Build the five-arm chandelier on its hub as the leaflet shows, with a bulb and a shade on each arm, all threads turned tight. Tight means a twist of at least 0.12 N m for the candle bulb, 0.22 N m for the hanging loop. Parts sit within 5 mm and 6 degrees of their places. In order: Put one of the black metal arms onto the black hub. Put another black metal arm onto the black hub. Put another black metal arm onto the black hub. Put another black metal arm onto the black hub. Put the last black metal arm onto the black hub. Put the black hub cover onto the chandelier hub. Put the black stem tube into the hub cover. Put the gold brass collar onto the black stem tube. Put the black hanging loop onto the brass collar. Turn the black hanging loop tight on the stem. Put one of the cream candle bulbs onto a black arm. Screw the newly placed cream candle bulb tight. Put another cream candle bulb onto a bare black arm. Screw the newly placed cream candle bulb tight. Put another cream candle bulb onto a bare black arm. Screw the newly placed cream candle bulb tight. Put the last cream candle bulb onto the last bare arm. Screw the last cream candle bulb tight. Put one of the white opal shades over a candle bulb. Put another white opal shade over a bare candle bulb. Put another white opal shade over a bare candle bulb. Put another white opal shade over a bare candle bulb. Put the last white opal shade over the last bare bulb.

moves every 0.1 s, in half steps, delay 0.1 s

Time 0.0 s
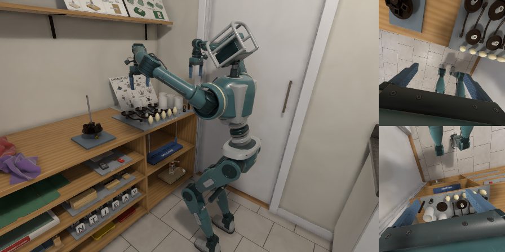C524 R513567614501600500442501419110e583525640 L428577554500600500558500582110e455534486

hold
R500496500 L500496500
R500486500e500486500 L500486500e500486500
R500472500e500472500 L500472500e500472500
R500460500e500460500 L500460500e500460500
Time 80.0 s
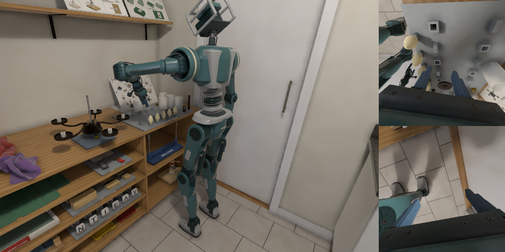C524 R576738637500600500567500574110e585608638 L428622614528592527436497577048e413550530

L579510607511496486500e513526588
L580508606511496486500
L580508606511496487500
L579508607511496487500
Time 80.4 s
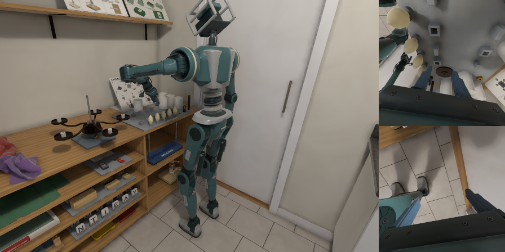C524 R576738637500600500567500574110e585608639 L445624637536587534433498575048e417556549

L579514607511496487500
L578520605511496486500
L569534591511496486500
L555544578513496486500
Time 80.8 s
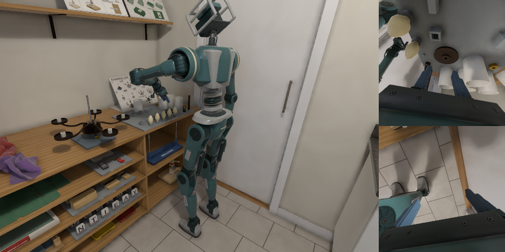C524 R576738637500600500567500574110e585608639 L462628659544580541431500573048e428565567

L533544547509498491500
L513536520506498496500
L500522504
L497510501503500499500
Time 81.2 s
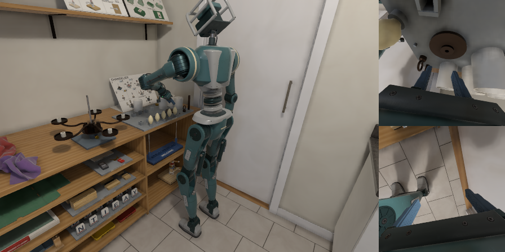C524 R576738637500600500567500574110e585608639 L468636668548575546430500572048e435572572

L499502502
L500502500500500500500
hold
hold
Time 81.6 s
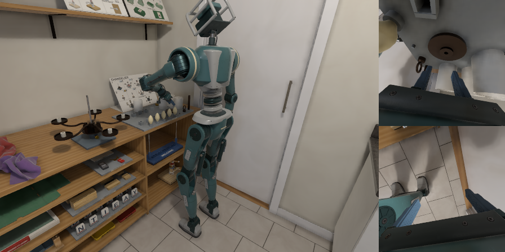C524 R576738637500600500567500574110e585608639 L468637668548574547430500572048e435573572

L496510500
L496524500
L497540501
L498550499
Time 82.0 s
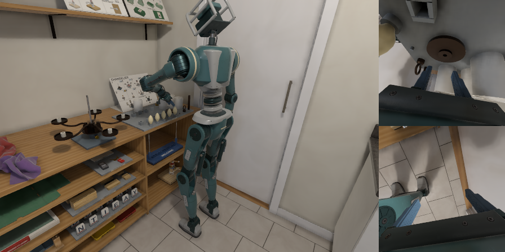C524 R576738637500600500567500574110e585608639 L467640668548574547430500572048e437575572

L498546499
L500534500
L500516500
hold
